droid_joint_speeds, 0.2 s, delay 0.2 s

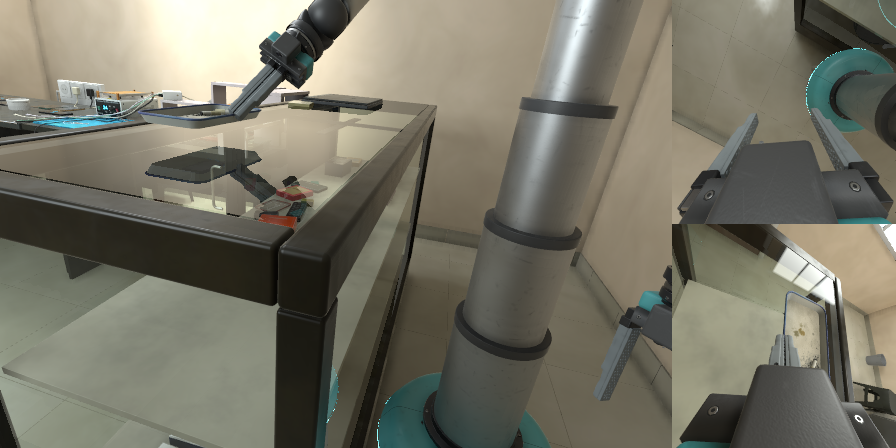R joints -4 53 -41 90 -11 -11 22, 390 -268 980, 73 21 -65, 61 -62 48, 1. L joints -15 8 -11 37 0 -12 1, 79 236 716, 16 5 -99, -20 -98 -8, 78. Torso joints 546. Camera 546 327 1048, -46 -80 -38, -88 47 8

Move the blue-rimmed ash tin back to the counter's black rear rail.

[-0.08, -0.44, -0.08, 0.30, -0.25, -0.55, -0.15, 1.00, 0.00, 0.00, 0.00, 0.00, 0.00, 0.00, 0.00, 0.02, 0.000]
